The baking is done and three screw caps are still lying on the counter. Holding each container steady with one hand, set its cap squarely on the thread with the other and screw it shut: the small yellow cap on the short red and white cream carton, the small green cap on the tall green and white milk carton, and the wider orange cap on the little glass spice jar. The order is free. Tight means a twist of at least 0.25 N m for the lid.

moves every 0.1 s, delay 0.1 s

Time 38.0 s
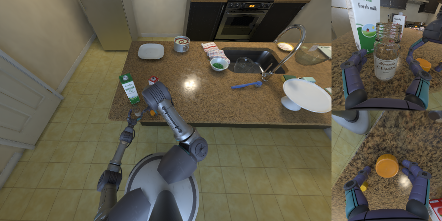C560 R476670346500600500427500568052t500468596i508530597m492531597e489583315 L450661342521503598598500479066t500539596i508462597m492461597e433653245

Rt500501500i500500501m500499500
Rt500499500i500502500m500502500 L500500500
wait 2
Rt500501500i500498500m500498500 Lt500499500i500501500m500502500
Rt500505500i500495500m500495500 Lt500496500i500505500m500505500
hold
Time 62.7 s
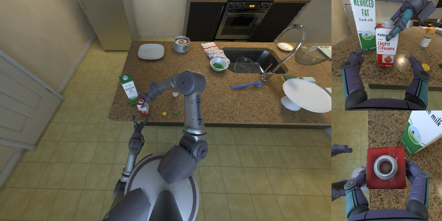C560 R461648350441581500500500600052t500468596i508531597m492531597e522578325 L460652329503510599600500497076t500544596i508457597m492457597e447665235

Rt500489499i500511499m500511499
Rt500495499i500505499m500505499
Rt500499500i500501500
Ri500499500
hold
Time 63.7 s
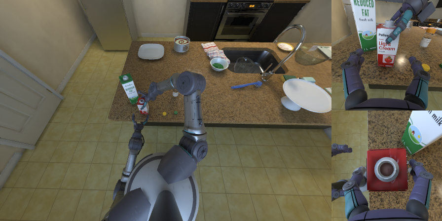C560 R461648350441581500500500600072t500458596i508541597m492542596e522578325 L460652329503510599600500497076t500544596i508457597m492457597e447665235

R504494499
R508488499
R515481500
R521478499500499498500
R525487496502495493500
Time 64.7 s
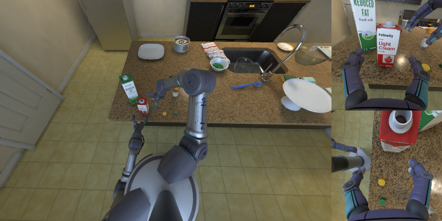C560 R482649346468595497476496597072t500458596i508541597m492542596e522569318 L460652329503510599600500497076t500544596i508457597m492457597e447665235

R533522494505482479500
R526519496504485483500
R516514498502491489500
R508510499501496495500
R503505500
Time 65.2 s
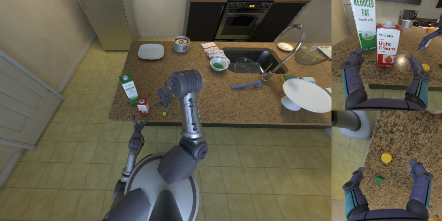C560 R496659344499600499451500587072t500458596i508541597m492542596e514570318 L460652329503510599600500497076t500544596i508457597m492457597e448665235

hold
hold
hold
hold
R499507500t500502500i500499500m500497500 L501500506
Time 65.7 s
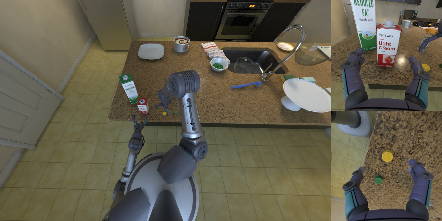C560 R497660344500600500451500587072t500458596i508541597m492542596e513571318 L460652329503510599600500497076t500544596i508457597m492457597e447665235

R499514500t500505500i500495500m500494500 L501501513e505495511
R499521500t500508500i500492500m500491500 L501501522500501499500
R499524500t500510500i500489500m500489500 L502502529500502500500e497485525
R499519500t500509500i500489500m500488500 L502503532e494481528
R500511500t500507500i500490500m500494500 L502503530500501500500e496480527
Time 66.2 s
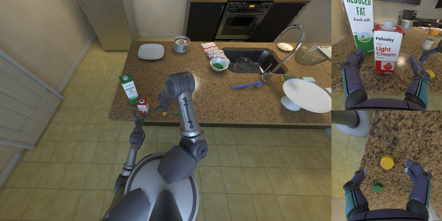C560 R496670344500600500451500587054t500467596i508532597m492532596e510578322 L461653340505510599600500495076t500544596i508457597m492457597e447659245

R500505500t500505500i500495500m500494500 L502502525e500481523
Rt500505500i500497500 L501502520e503484518
Rt500499500i500496499m500495500 L500502513e503489512
Rt500508499i500489498m500489499 L500501507e501494507
Rt500518496i500484497m500484497
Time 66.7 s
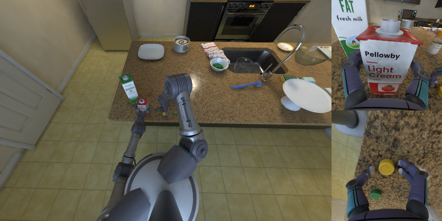C560 R496672344500600500451500587040t500472596i508524596m492524596e509579323 L461654351505510599600500495076t500544596i508457597m492457597e448652254

Rt500502500i500502501m500502501 L500500501
Rm500507501
Rt500492501i500510501m500510501
Rt500496500i500505500m500505500
Rt500502500i500497500m500498500 Lt500498500i500501500m500501500
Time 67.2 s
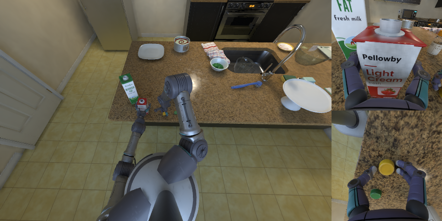C560 R496671344500600500451500587037t500475596i508524597m492523597e509579323 L461654351505510599600500495076t500544596i508457597m492457597e448651254

Rt500505500m500495500 Lt500495500i500504500m500504500
Ri500495500 Lt500495500
Rt500505500i500495500m500495500 Lt500496500i500504500m500504500
Rt500505500i500495500m500495500 Li500504500m500504500
Rt500505500i500495500m500495500 Lt500498500i500504500m500504500
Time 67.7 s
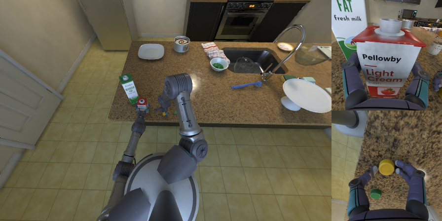C560 R496671344500600500451500587027t500480596i508519597m492519597e509579323 L461654351505510599600500495067t500539596i508461597m492461597e448651254

Rt500505500i500495500m500495500 Lt500498500i500504500m500504500
Rt500501500i500494500m500497500 Lt500498500i500504500m500504500
Rt500508497i500494498m500495498 Lt500497500i500504500m500504500
Rt500516494i500488496m500489496 Lt500497500i500504500m500504500
Rt500522489i500485493m500484493 Lt500497500i500504500m500504500
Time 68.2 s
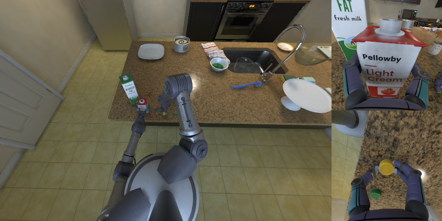C560 R496671344500600500451500587021t500483596i508515597m492516597e510579323 L461654351505510599600500495058t500536596i508467597m492467597e448651254

Rt500521490m500485494 Lt500497500i500504500m500504500
Ri500484493m500484494 Lt500497500i500499500m500504500
Lt500497500m500499500
Lt500496500i500504500m500503500
Lt500488499i500511499m500510499
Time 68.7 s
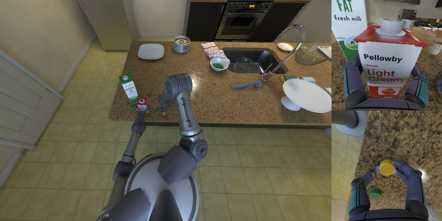C560 R496672344500600500451500587019t500485595i508515596m492515596e509579323 L461654351505510599600500495054t500533596i508467597m492468597e448651254

Lt500480497i500517498m500517498
Lt500478496i500517498m500518498
Lt500477495i500518497m500518497
Lt500477495m500518497
hold
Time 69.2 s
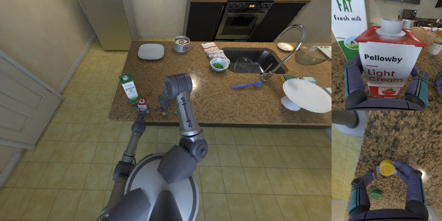C560 R496672344500600500451500587019t500485595i508515596m492515596e509579323 L461654351505510599600500495049t500531596i508471597m492471597e448651254

hold
R500493499501499500500
R499486500501497500500
R495479501502491501500 L500499499
R490475502505483502500
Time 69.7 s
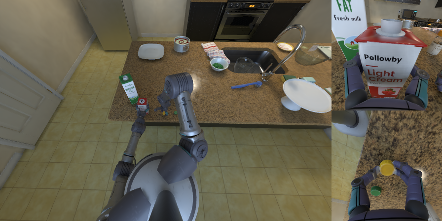C560 R496668344500600501448499585019t500485595i508515596m492515596e511575321 L461654351505510599600500495049t500531596i508471597m492471597e448651254

R484475503508473503500
R480477504509464502500
R477479505510460501500
R476479505510460500500e506494496
R476479505509460498500e507496498
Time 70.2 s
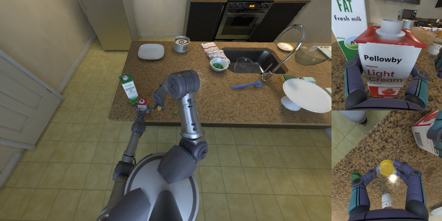C560 R486655346492599514409487540019t500485595i508515596m492515596e513569316 L461654351505510599600500495049t500531596i508471597m492471597e448651254

R476479505508459496500e506499501
R476479506506459494500e506503504
R476480506504459493500e504507508
R476480506502459492500e501511510
R475479506500459491500
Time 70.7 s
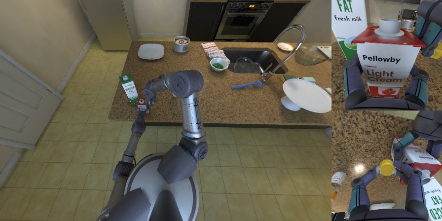C560 R473644350489598517407495464019t500484596i508514596m492514596e516571319 L461654351505510599600500495048t500529596i508469597m492470597e448651254

R474479506497459491500i500486495m500488496 Lt500481496i500522496m500521496
R476480506495460491500
R478484505494464492500m500486494
R481488504494468493500 Lt500479496i500519497m500519497
R487494503496478496500
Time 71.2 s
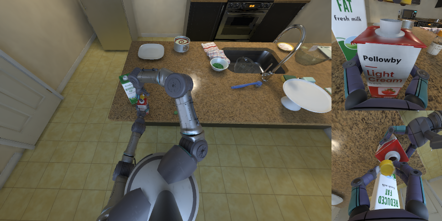C560 R460634353497600504454502411019t500484595i508515596m492515597e506580322 L461654351505510599600500495048t500530596i508470596m492470596e448651254

R493499501498487498500
R497500500499494499500
hold
hold
hold
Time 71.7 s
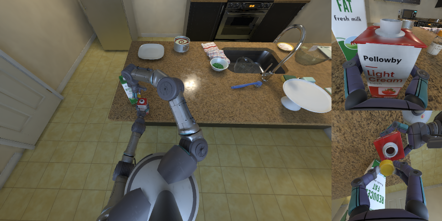C560 R457633353500600500470500405019t500484595i508515596m492515596e503582323 L461654351505510599600500495049t500530596i508470596m492470596e448651254

R503502498
R506504495
R508507493
R509509492500499500500
R507508494500497500500
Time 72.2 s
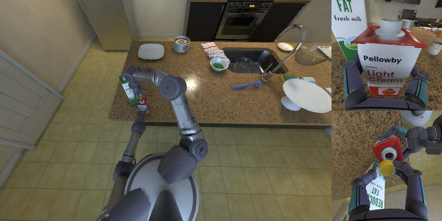C560 R460636351500600500470500405019t500484595i508515596m492515596e507580323 L461654351505510599600500495049t500530596i508470596m492471596e448651254

R504506497500495500500
R501504499500491500500
R500504500500487500500
R500504500500485500500
R500503499500484500500
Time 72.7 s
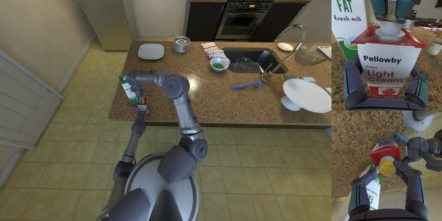C560 R461639350500600500486500401019t500484595i508515596m492515596e508581324 L461654351505510599600500495049t500530596i508471596m492471596e448651254

R500503499500486500500
R500504500500490499500
hold
hold
R500502500500511500500t500524488i500482493m500482494
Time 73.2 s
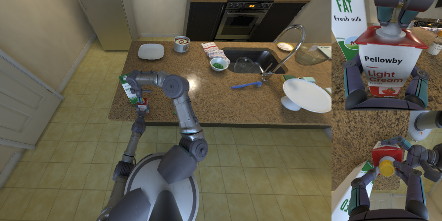C560 R461639350500600500504500400019t500484595i508515596m492514596e508582325 L461654351505510599600500495049t500531596i508471596m492471596e448651254

R500502500500524500500t500532477i500473486m500474487
R500503500500538500500t500533475i500472485m500473486
R500503500500549500500m500472485
R500503500500556500500i500472484e496495496
R500500499500558500500
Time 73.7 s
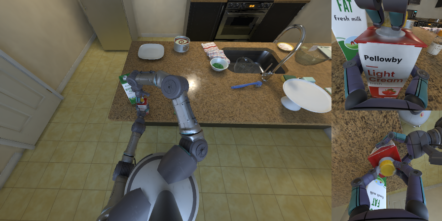C560 R461640350500600499445499417018t500486595i508515596m492515596e506580323 L461654351505510599600500495049t500531596i508471596m492471596e448651254

R501500499500559500500
R500500499500559500500
R500500499500559499500i500471484m500471484
R500500499500559500500
R500500500500559500500
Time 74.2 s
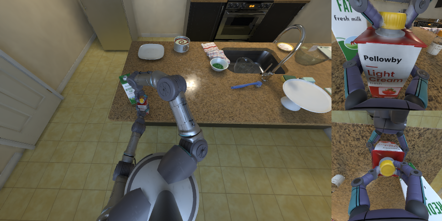C560 R461640350500600500401500511018t500486595i508515596m492515596e502576318 L461655351505510599600500495049t500531596i508471596m492471596e448651254

R500500500500559500500
R500500499500559499500
R499500499500559500500
R499500500500559500500
R500500500500559500500
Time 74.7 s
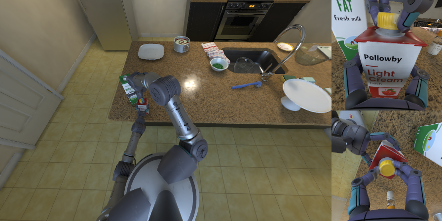C560 R461641350500600500465500594018t500486595i508515596m492515596e495574313 L461655351505510599600500495049t500531596i508471596m492471596e448651254

R500500499500558500500
R500500499499558500500
R500500500499559500500
R500500500500558500500
R500500499500555500500
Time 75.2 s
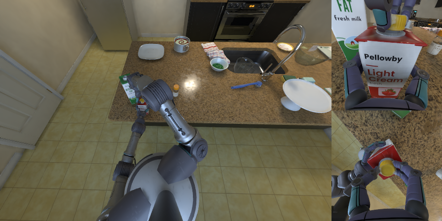C560 R461641350500600500568500574018t500486595i508515596m492515596e489575307 L461655351505511599600500495049t500531596i508471596m492471596e448651254

R500500499500550500500
R500500500500540500500
R500500500500529500500
R500500500500516500500
R500500500500506501500
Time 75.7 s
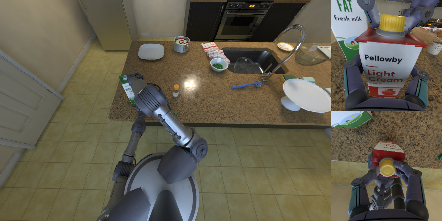C560 R461641350500600500600500508018t500486595i508515596m492515596e485577304 L461655351505510599600500495049t500531596i508471596m492471596e448651254

hold
hold
R500499499500511500500
R500500499500521500500
R500500500500516500500
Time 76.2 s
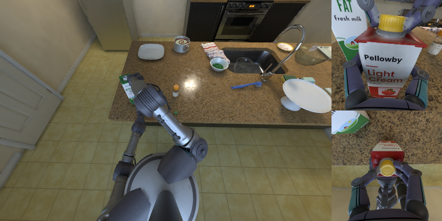C560 R461641350500600500600500495018t500486595i508515596m492515596e484577304 L461655351505510599600500495049t500531596i508471596m492471596e448651254

hold
hold
hold
R500500499500501501500
hold
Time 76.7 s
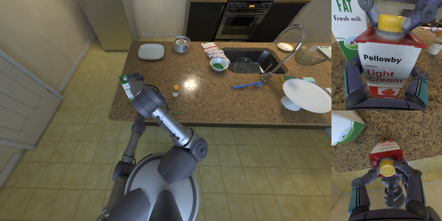C560 R461641350500600500599500486018t500486595i508515596m492515596e484577304 L461655351506510599600500494049t500531596i508471596m492471596e448651254

R500500500500507500500
R500500500500518500500
R500500500500519500500
R500500499500511501500t500532477m500470483
hold
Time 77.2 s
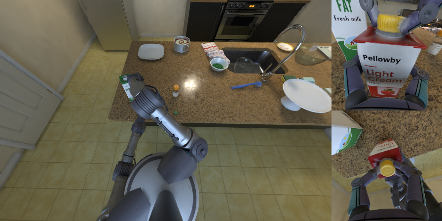C560 R461641350500600500594500466018t500486595i508514596m492515596e483578303 L461655351506510599600500494049t500530596i508471597m492471597e448651254

R500500500
hold
R500500500500503500500
R500500500500507500500
R500500500500508500500
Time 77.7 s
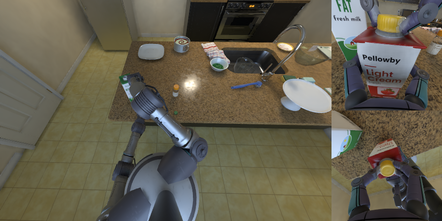C560 R461641350500600500593500463018t500485595i508514596m492515596e483578303 L461655351506510599600500494049t500530596i508471597m492471597e448651254

hold
hold
R501500499500506500500
R501500499500509500500
R500500500500507501500
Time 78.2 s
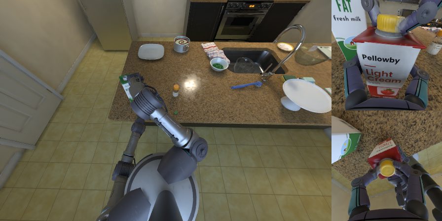C560 R461641350500600500589500454018t500485595i508514596m492515596e482578303 L461655351506510599600500494049t500530596i508471597m492471597e448651254

hold
Ri500473485m500469482
R500500500500501500500
hold
Lt500483498i500514499m500514499
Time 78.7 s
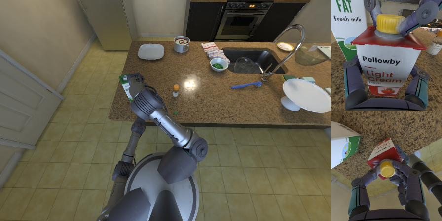C560 R461641350500600500587500451018t500485595i508513596m492516596e482578303 L461654351506510599600500494049t500530596i508471597m492471597e448651254

Lt500494500i500505500m500505500
Lt500501500i500499500m500499500
hold
hold
Lt500501500i500499500m500499500
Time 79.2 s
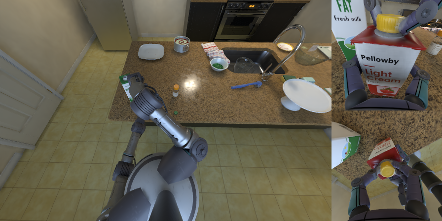C560 R461641350500600500587500450018t500485595i508513596m492515596e482578303 L461655351505510599600500495053t500533596i508468597m492468597e448651254

Lt500502500i500498500m500498500
R500501499 Lt500506500i500494500m500494500
Lt500509500i500491500m500491500
Lt500510500i500490500m500491500
Lt500506500
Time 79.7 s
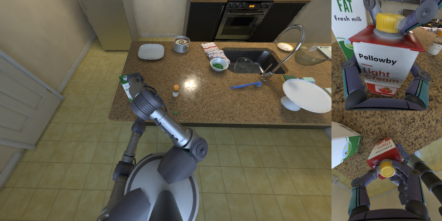C560 R461641350500600500587500450018t500485595i508513596m492515596e482578303 L461655351505510599600500495067t500540596i508462597m492461597e448651254

hold
Li500499500
hold
hold
Ri500474485m500469481
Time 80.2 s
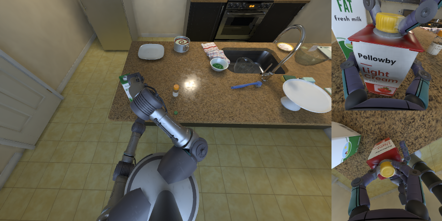C560 R461641350500600500587500450018t500485595i508513596m492515596e482578303 L461655351505510599600500495076t500544596i508457597m492457597e448651254

hold
hold
L500500499
L500499495
R500500500 L499499490
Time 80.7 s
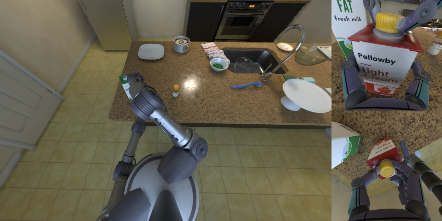C560 R461641350499600500587501450018t500485595i508513596m492515596e482578302 L461654351505510599600500495076t500544596i508457597m492457597e448652253

R500499500 L499498481
R501496500 L499497473
R501492503t500528484i500478489m500473485 L499496470
R502489508t500526486i500480490m500474486 L498496471
R505490518500499500500t500529482i500477488m500472484 L499497478
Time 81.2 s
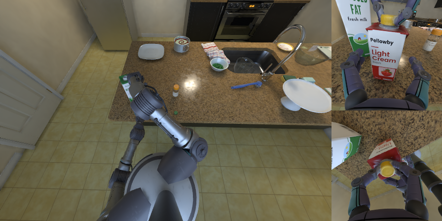C560 R461639351500600500587500450018t500485595i508513596m492515596e483578304 L461653339505510599600500495076t500544596i508457597m492457597e441659243

R508491527t500532478i500475486m500470482 L500498486
R513493535500498500500t500533476i500474485m500470481 L500499493
R519495540500497500500
R526497539500496500500
R532498537501495500500
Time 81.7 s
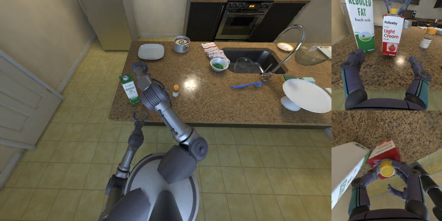C560 R468636368500600499589500454018t500485595i508513596m492515596e492588319 L460653333505511599600500495076t500544596i508457597m492457597e440660239

R537499530501494500500
R541499522501494500500
R538500513500494500500
R533502507500495500500
R524505502500496500500
